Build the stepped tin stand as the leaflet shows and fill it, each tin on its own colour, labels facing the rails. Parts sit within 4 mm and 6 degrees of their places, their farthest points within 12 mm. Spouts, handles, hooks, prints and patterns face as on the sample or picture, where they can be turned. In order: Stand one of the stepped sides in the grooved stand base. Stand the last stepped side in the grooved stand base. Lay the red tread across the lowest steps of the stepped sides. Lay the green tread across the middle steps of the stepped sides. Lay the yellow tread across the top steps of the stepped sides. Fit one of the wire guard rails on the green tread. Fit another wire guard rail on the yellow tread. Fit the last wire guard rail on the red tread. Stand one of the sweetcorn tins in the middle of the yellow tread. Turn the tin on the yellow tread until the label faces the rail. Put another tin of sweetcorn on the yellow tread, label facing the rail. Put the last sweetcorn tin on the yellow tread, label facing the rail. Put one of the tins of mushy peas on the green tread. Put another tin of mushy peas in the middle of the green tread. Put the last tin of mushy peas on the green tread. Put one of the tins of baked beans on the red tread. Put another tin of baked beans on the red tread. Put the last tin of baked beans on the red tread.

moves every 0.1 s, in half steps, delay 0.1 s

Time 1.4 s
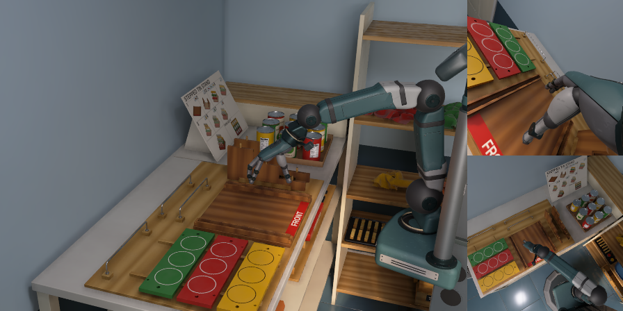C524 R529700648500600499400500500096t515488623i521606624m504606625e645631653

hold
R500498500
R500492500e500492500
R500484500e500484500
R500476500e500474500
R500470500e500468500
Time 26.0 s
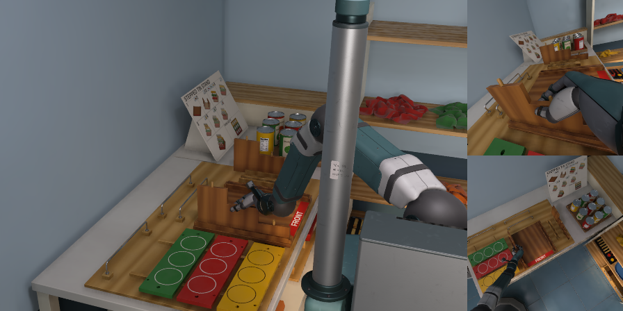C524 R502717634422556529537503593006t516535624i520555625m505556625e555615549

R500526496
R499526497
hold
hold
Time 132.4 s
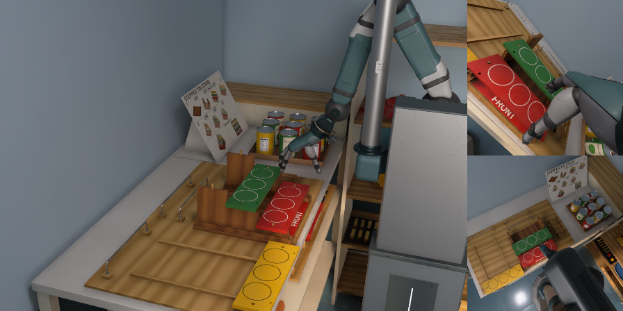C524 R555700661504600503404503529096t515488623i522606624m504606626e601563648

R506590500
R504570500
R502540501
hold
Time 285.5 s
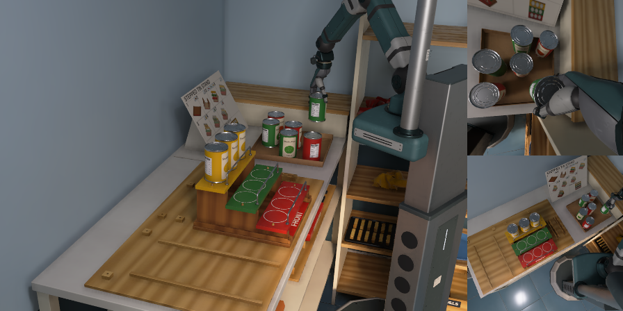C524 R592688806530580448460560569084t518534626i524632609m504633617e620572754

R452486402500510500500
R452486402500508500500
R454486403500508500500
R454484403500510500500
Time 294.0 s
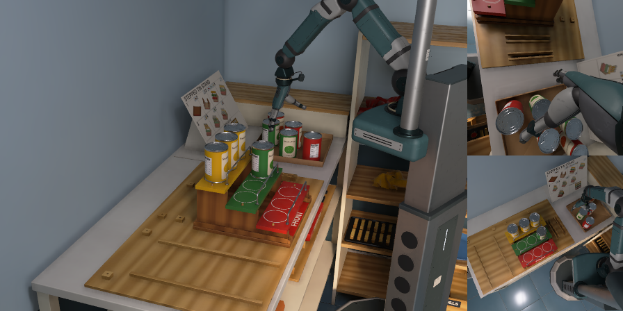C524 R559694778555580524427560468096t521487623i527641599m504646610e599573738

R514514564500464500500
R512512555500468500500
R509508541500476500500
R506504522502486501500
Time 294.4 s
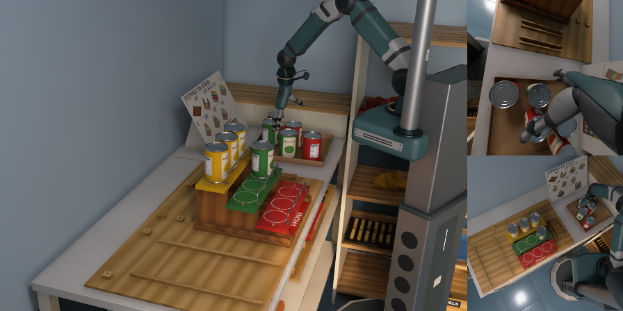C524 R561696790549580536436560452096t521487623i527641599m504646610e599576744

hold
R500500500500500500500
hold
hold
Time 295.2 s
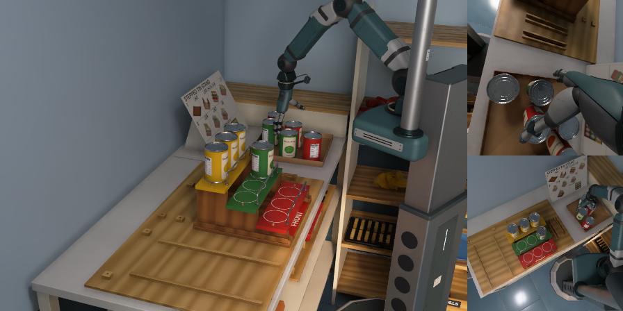C524 R561704791548580537437560451096t521487623i527641599m504646610e597581747

R500564500
R500560500
R502548501
R504534502
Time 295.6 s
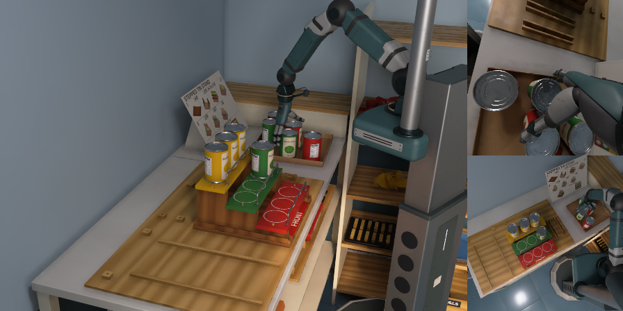C524 R562717791548580536437560451096t521487623i527641599m504646610e593589751

R503518503
hold
hold
hold
Rt498506502i498495506m500492506
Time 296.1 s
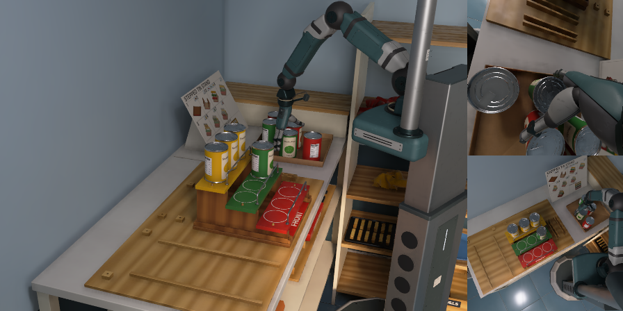C524 R562719791548580537437560451096t521487623i527641599m504646610e592590752

Rt497516504
Rt497534505m500493505
Rt499534503i499493507m500495503
Rt502534499i499492507m500495502
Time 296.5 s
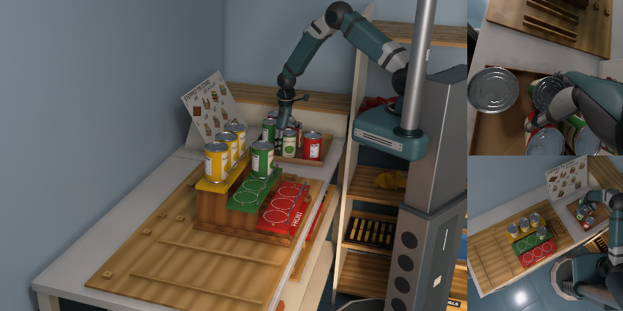C524 R562719791548580537437560451096t517516628i525635606m504637616e592590752

Rt504530496i499491507
Rt506529494i499490507
Rt506529492i498490507
Rt504528492i498492506
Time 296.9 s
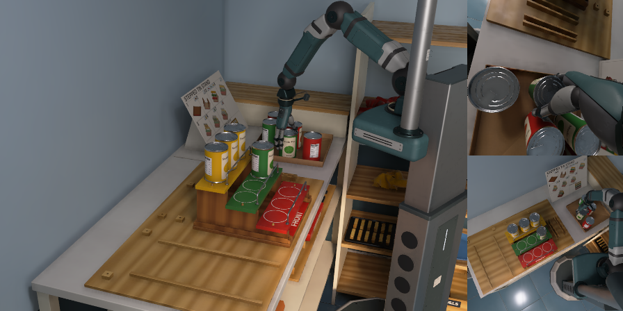C524 R562719792548580537437560451084t520532627i524630611m504633618e592590752

Rt503526492
Rt501527492
Rt500526493
R501498498t499525493
R501486498
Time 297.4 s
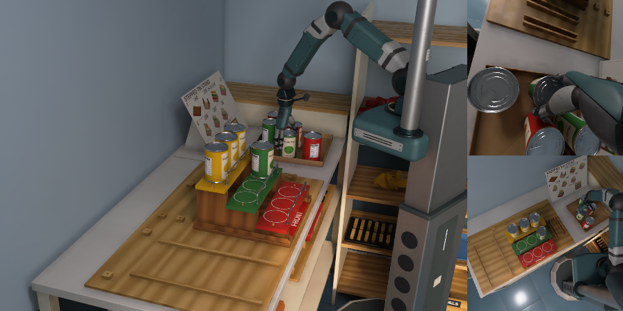C524 R562719791548580537437560451086t519531627i523631610m504633618e592590751

R500468500
R499440497
R496416490500496500500
R486414466500490500500
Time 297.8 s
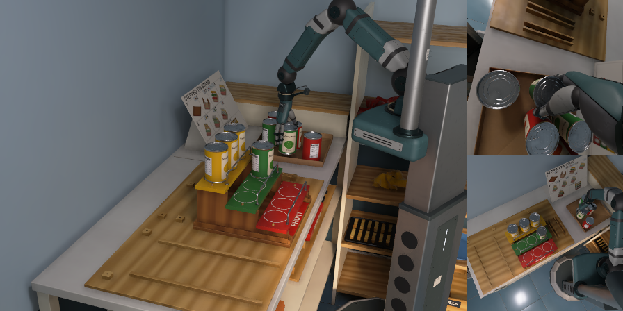C524 R562708790547580537438560450085t517532627i523631610m504633618e596583748

R479422441500484500500
R472432426500480500500
R469438418500476500500
R468444411500474500500
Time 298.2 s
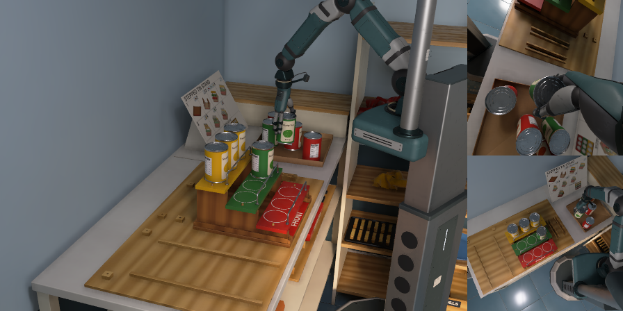C524 R556693776541580544445560442085t517532627i523631610m504633618e598572736

R467448406500474500500
R466448406500474500500
R464448403498472499500
R464450405498472499500
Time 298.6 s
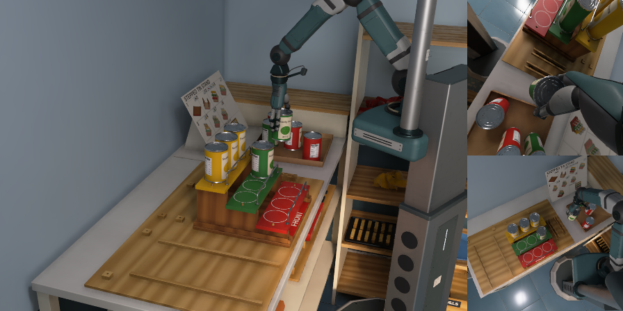C524 R548683757531580551458560432085t517532627i523631610m504633618e600564723

R466450404500474500500
R466450406500474500500
R466450404500472500500
R466450406500472500500
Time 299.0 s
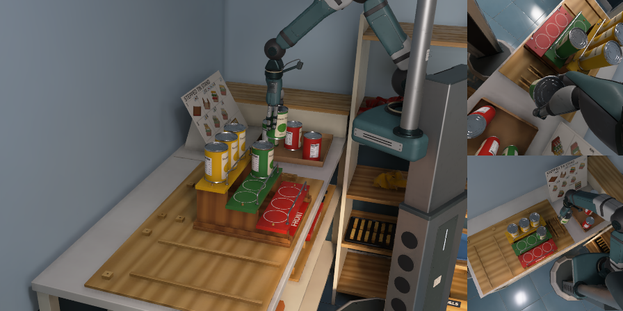C524 R540673737521580556472560425085t517532627i523631610m504633618e603560712

R466450406500474500500
R466450406501474498500
R464450405500474500500
R464452405500474500500
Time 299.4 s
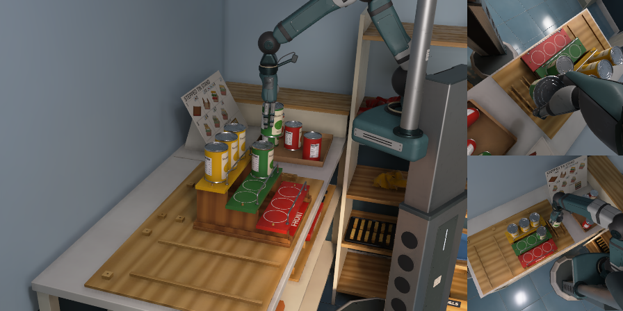C524 R533662717509580559487560421085t517532627i523631610m504633618e604559704

R466452406500474500500
R467452406500474500500
R466452406500474500500
R467456406500474500500
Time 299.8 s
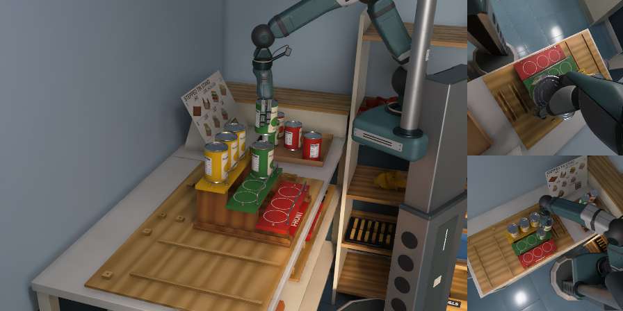C524 R525653697498580560503560420085t517532627i523631610m504633618e603559697

R467462406500474500500
R468478409500474500500
R469496413500474500500
R474524427500478500500
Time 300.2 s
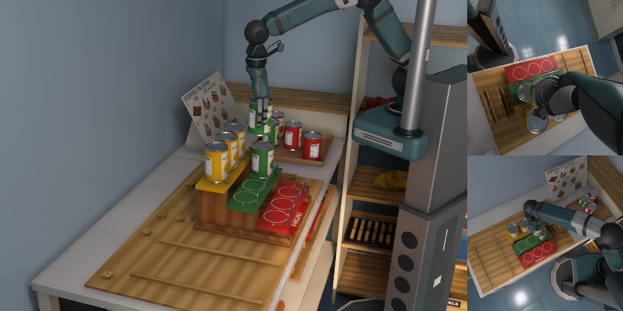C524 R517648678487580559518560422085t517532627i523631610m504633618e598563689

R480550444499484502500
R490568468
R497574486500496500500
R502574496
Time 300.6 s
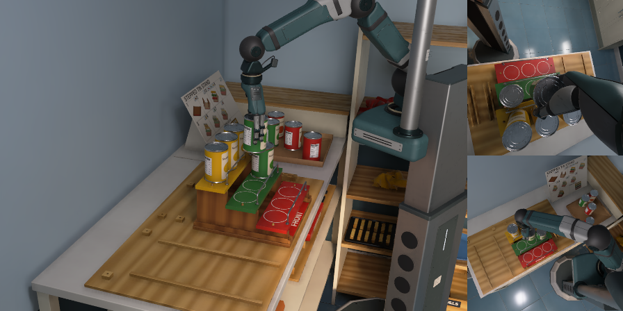C524 R514661670482580558524560424085t517532627i523631610m504633618e592569684

R500574500
R502568501
R502556501
R502530501
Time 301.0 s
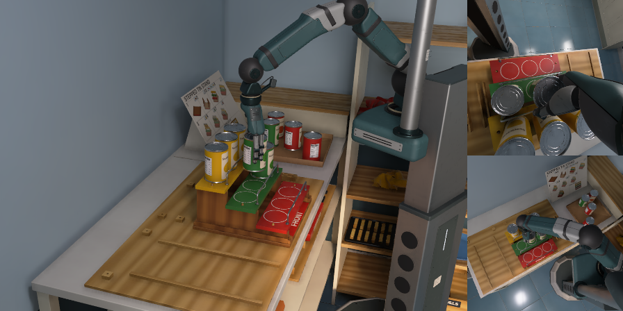C524 R514676670482580558524560424085t517532627i523631610m504633618e587574683

hold
hold
hold
hold
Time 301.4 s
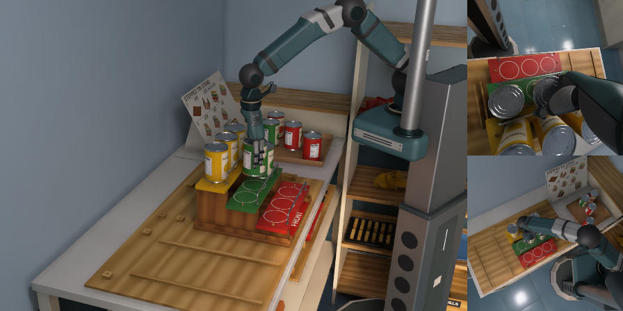C524 R514677670482580557524560424085t517532627i523631610m504633618e587574683

R504504502499504502500
R507512505499506502500
R505528504
R502540501500502500500
R501544498
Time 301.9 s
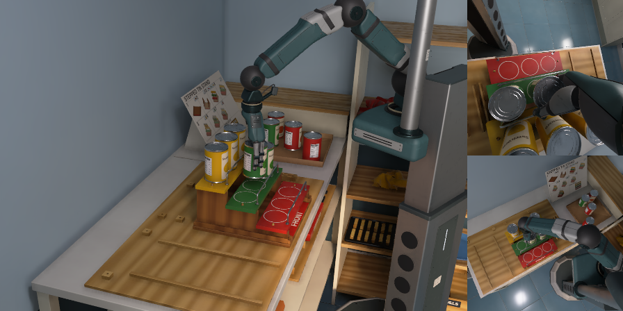C524 R515682670483580558522560423085t517532627i523631610m504633618e585576683

R501538498
R502526501
R502514501
R502506501
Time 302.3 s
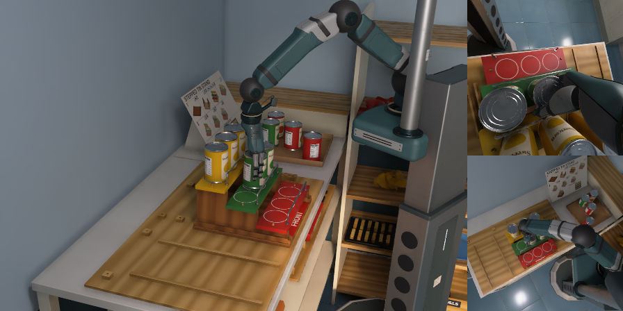C524 R515689670484580558521560423085t517532627i523631610m504633618e583579682

hold
hold
Rt499477501i502507494m500510494
Rt505477500i502506495
Rt511473498i503505495m500509494
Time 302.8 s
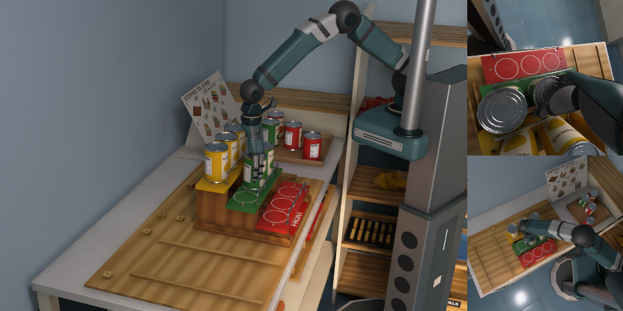C524 R515690670484580558521560423096t516523628i524633608m504639614e583579682

R500502500t507469494i501505495m500504497
Rt499468492i501505495
R500500500t495478494
Rt496492497i501505495
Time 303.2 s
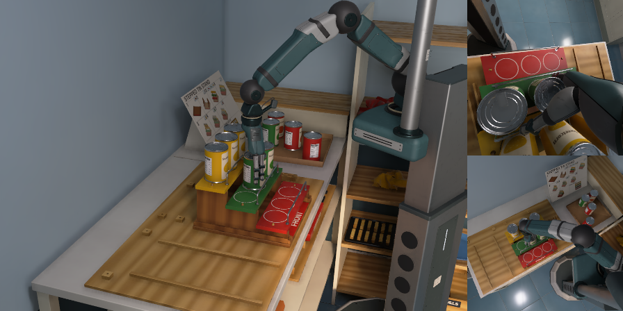C524 R515690670483580558521560423096t522485622i526639603m504645610e583579682

Rt499502500
Rt500505502i500503497
Rt501505502i500502497
Ri500501498
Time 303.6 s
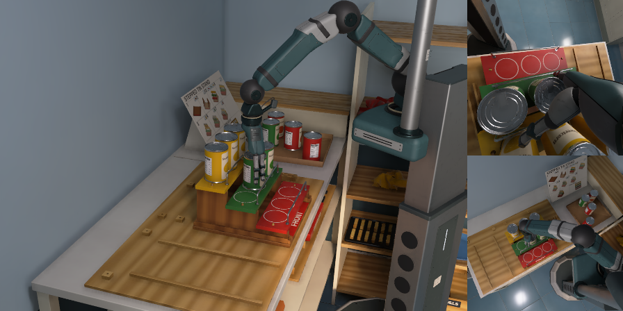C524 R515690670483580558521560423096t520484622i526642599m504645610e583579682

Rt500502501i500499501
R500494500
R501470498
R501438498
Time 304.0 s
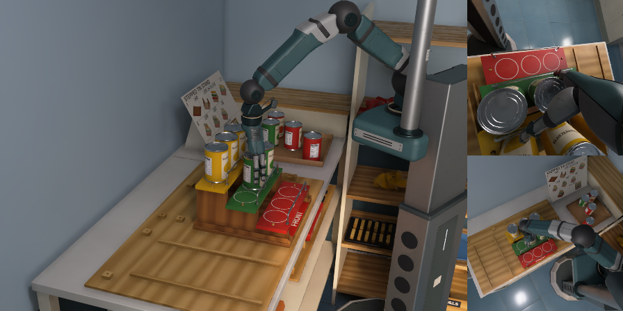C524 R515689670483580558521560423096t520487623i526642599m504645610e583578682

R503410499
R502396505
R504398528
R507412555
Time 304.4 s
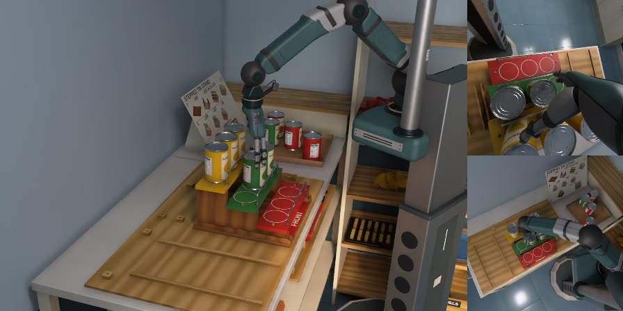C524 R515670671483580558521560423096t520487623i526642599m504645610e591569685

R511446583
R514478603
R516504613501498498500
R516518613
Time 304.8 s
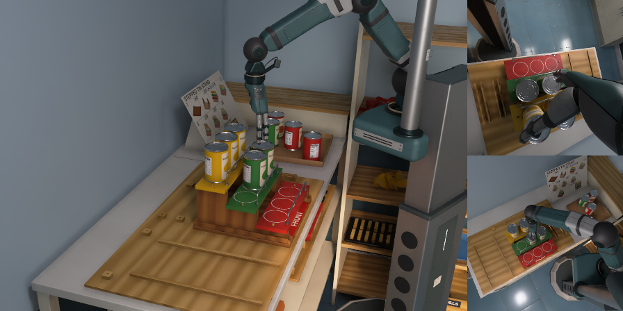C524 R518661689483580558522560423096t520487623i526641599m504645610e597564694

R517526611
R515528610500498500500
R516530608
R518530609
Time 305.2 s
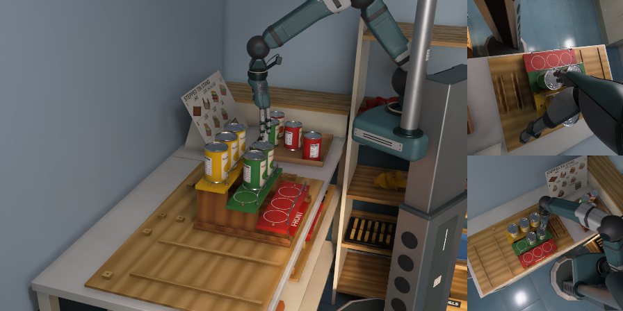C524 R521666712482580558523560424096t520487623i526641599m504645610e597563703

R518530609
R516530608
R514530608500498500500
R515530610
